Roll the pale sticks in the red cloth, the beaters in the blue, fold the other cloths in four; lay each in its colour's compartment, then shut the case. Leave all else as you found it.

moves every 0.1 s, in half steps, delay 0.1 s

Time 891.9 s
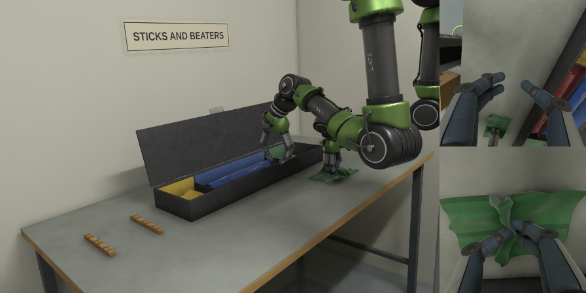C514 R614621593500600500429500430000t500492643i512505645m488504645e669556527 L545581520500600500418500557026t500522646i512479647m488479647e595554437

R501476499
R501474499
R501474499
R501474499
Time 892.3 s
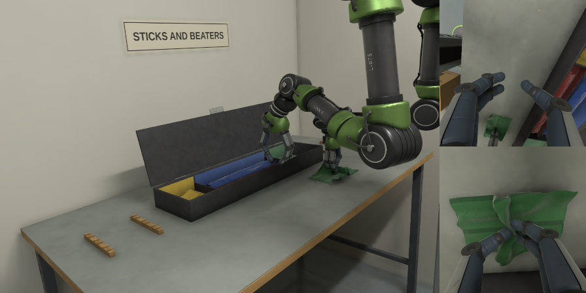C514 R614617593500600500429500430000t500492643i512505645m488504645e669555527 L545581520500600500418500557026t500522646i512479647m488479647e595554437

R501474499
R501476499
R501478499
R501484499
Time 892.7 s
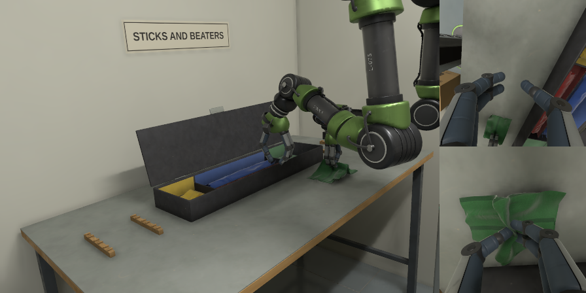C514 R614613593500600500429500430000t500492643i512505645m488504645e670555527 L545581520500600500418500557026t500522646i512479647m488479647e595554437

R501490499
hold
hold
hold
hold
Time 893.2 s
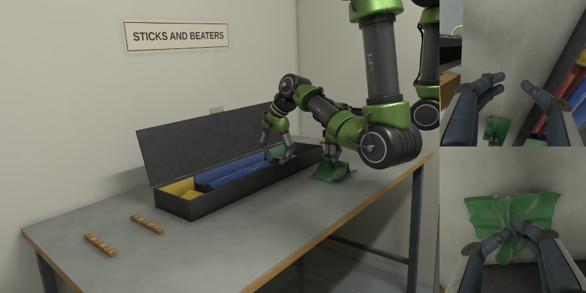C514 R614612593500600500429500430000t500492643i512505645m488504645e670555527 L545581520500600500418500557026t500522646i512479647m488479647e595554437

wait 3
R501494499
R501488499
R501478499
R501472499
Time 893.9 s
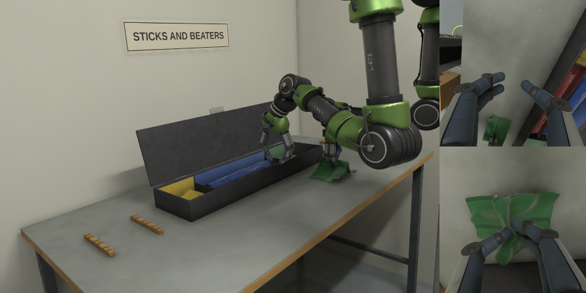C514 R614610593500600500429500430000t500492643i512505645m488504645e670555527 L545581520500600500418500557026t500522646i512479647m488479647e595554437

R501468499
R501468499
R501468499
R501468499
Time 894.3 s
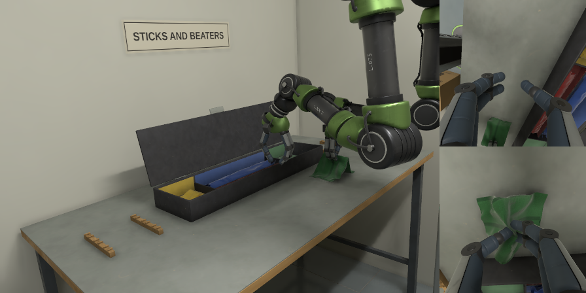C514 R614605593500600500429500430000t500492643i512505645m488504645e670555527 L545581520500600500418500557026t500522646i512479647m488479647e595554437

R501468499
R501468499
R501468499
R501468499
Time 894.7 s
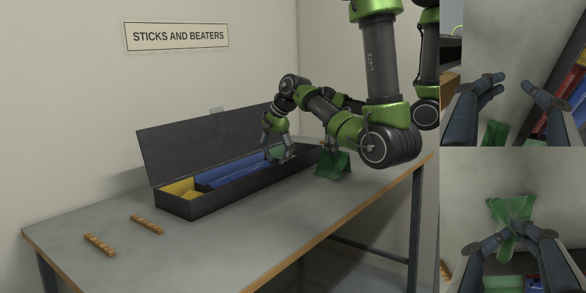C514 R615600593500600500429500430000t500492643i512505645m488504645e669555527 L545581520500600500418500557026t500522646i512479647m488479647e595554437

R501468499
R501468499
R500466500
R501466499
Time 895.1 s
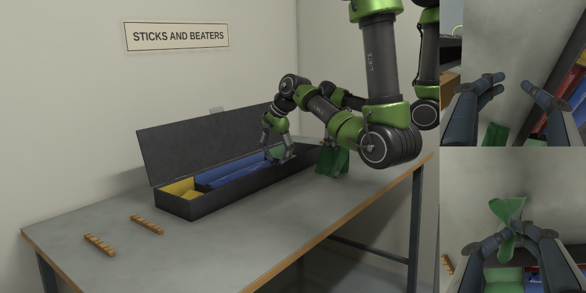C514 R615594593500600500429500430000t500492643i512505645m488504645e668555528 L545581520500600500418500557026t500522646i512479647m488479647e595554437

R501466499
R501470499
R501474499
R501480499
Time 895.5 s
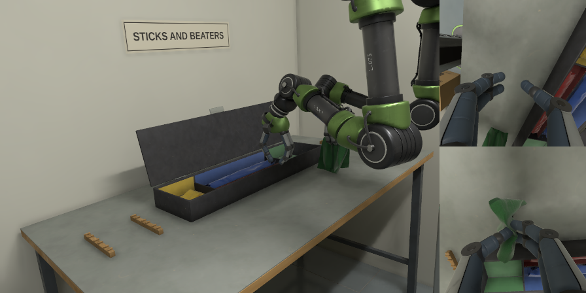C514 R615589593500600500429500430000t500492643i512505645m488504645e668555528 L545581520500600500418500557026t500522646i512479647m488479647e595554437

R501488499
hold
hold
R501498499
